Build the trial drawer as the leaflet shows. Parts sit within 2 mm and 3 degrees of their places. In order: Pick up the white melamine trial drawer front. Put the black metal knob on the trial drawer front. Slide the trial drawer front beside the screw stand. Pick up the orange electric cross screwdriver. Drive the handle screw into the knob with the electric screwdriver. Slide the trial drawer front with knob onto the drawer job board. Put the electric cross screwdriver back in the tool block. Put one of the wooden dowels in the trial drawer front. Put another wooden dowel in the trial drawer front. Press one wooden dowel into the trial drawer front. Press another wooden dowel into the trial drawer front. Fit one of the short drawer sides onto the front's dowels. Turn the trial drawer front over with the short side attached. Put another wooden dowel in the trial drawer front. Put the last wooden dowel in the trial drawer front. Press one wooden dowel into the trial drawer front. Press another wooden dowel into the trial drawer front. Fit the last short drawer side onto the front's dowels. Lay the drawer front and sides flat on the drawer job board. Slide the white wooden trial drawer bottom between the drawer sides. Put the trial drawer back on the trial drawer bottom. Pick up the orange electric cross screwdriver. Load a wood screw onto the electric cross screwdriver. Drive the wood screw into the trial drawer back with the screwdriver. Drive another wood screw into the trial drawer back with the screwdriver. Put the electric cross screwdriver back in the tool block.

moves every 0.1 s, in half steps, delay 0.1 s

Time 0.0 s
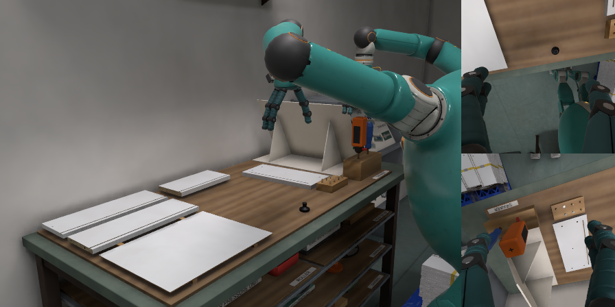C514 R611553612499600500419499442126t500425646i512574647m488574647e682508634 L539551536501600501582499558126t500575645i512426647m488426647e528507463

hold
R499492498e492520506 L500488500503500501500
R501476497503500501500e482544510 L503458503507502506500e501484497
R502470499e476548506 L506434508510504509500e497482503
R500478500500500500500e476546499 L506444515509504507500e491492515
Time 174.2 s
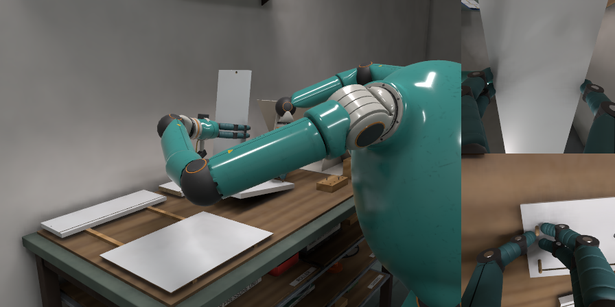C514 R540608601491598481436480426006t500487645i512512647m488509645e616527614 L497559562564516576423500564110t500565646i512437647m488437647e485566449

hold
R502498501m500502501
R503484502e503486499
R503468502e506476499
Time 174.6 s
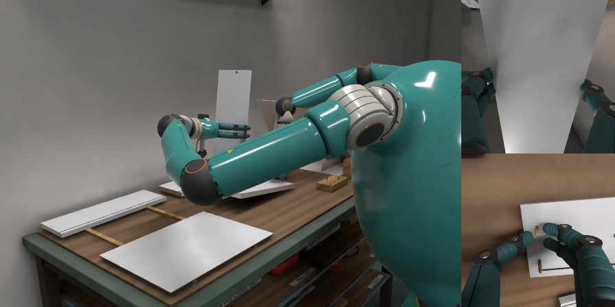C514 R540608601491598481436480426013t500484645i512515647m488514646e617527614 L497559562564516576423500564110t500565646i512437647m488437647e485566449

R502460504
R503464502
R503478502
R502492501
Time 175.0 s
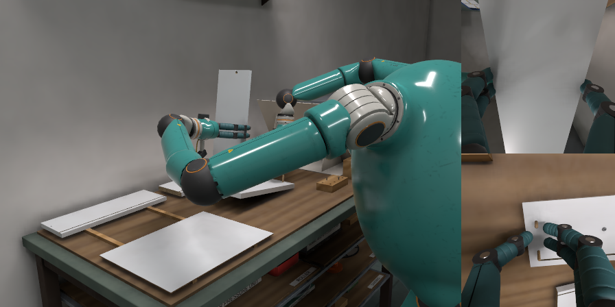C514 R541600602491598481436480426013t500484645i512515647m488515647e618522614 L497559562564516576423500564110t500565646i512437647m488437647e485566449

hold
hold
hold
R513506521506500502500
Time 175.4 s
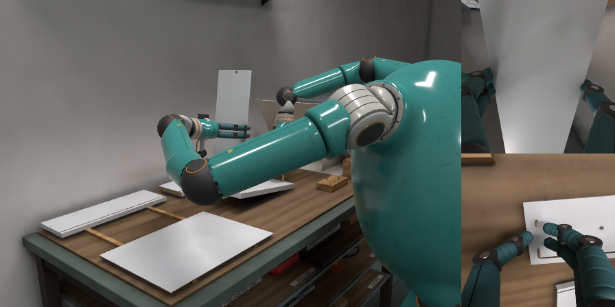C514 R541599602491598481436480426013t500484645i512515647m488515647e618522614 L497559562564516576423500564110t500565646i512437647m488437647e485566449

R521510536515502503500
R518508527
R507502507504500501500
R500500500
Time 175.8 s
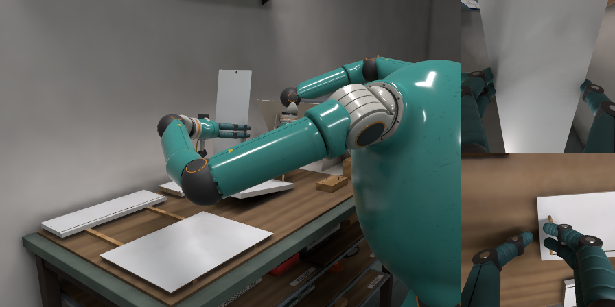C514 R544601608490599487435484426013t500484645i512515647m488515647e622521615 L497559562564516576423500564110t500565646i512437647m488437647e485566449

hold
hold
Rt500503502i500499502m500499502
Rt500526500i500497506m500497506
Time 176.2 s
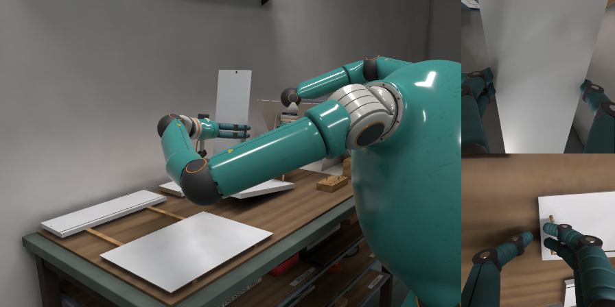C514 R544601608490599488435484425013t500484645i512515647m488515647e622521615 L497559562564516576423500564110t500565646i512437647m488437647e485566449

R500500500t500545491i500495507m500495507
Rt500551483i500495506m500495506
Rt500535484i500495503m500495503
Rt500524486i500494500
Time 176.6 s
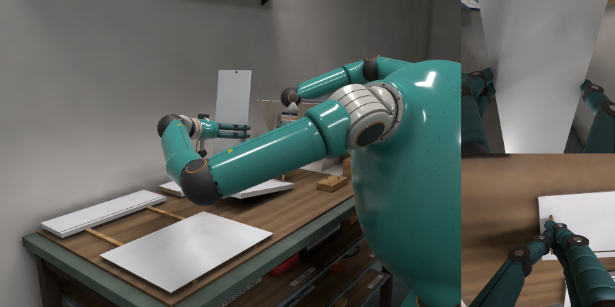C514 R544601608490599488435484425000t500518645i512519656m488519656e622521615 L497559562564516576423500564110t500565646i512437647m488437647e485566449

Rt500521486i500493500m500488499
Rt500519486i500495500m500490499
Rt500517487
Rt500514489i500493500m500490499
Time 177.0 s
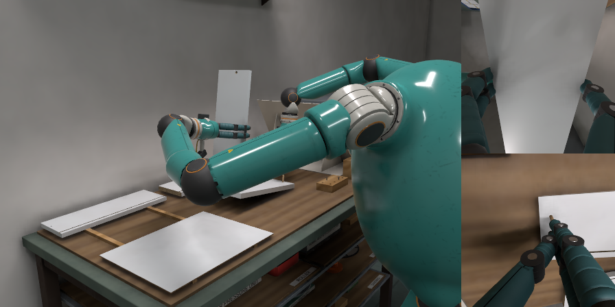C514 R544601608490599488435484425000t500522643i512524658m488523658e622521615 L497559562564516576423500564110t500565646i512437647m488437647e485566449

Rt500515487i500492499
Rt500517486i500491499m500491499
R500504500502502501500t500518484i500487498m500494499 Lt500462500i500537501
R501510498503502502500m500494499
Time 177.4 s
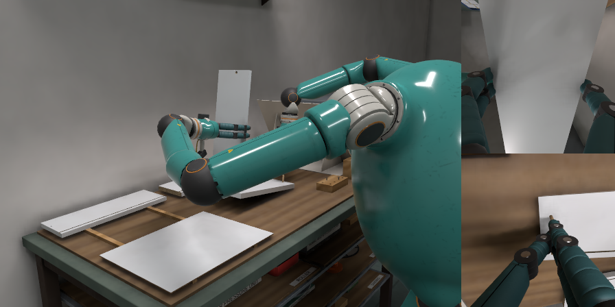C514 R544601608490599488435484425000t500520644i512523658m488522658e622521615 L497559562564516576423500564110t500565646i512437647m488437647e485566449

R502514497505500503500t500518484m500495500
R501514498t500519483m500491499
R500512500t500520481i500490499
R499514497t500519483i500491499m500493499
